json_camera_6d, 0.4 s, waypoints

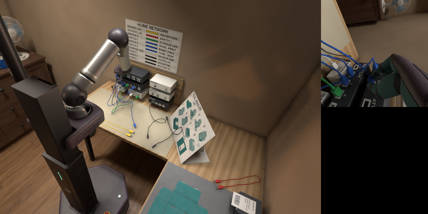R -310 -256 1462, 15 17 97, -91 -36 20, 2, tips 17 36 124, 16 60 125, 7 45 63, -10 43 56, -22 42 51. Base. Camera 997, 9 -76 -64
{"arm": {"position": [-0.310, -0.256, 1.462], "rotation": [-0.380, 0.920, -0.100, -0.912, -0.355, 0.205], "gripper": 0.002, "thumb": [0.017, 0.036, 0.124], "index": [0.016, 0.060, 0.125], "middle": [0.007, 0.045, 0.063], "ring": [-0.010, 0.043, 0.056], "little": [-0.022, 0.042, 0.051]}, "base": [0.000, 0.000, 0.000]}

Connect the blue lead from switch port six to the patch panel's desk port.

{"arm": {"position": [-0.309, -0.256, 1.463], "rotation": [-0.382, 0.920, -0.093, -0.911, -0.357, 0.209], "gripper": 0.010, "thumb": [0.017, 0.029, 0.124], "index": [0.015, 0.066, 0.126], "middle": [0.007, 0.045, 0.063], "ring": [-0.010, 0.043, 0.057], "little": [-0.022, 0.042, 0.051]}, "base": [0.000, 0.000, 0.000]}
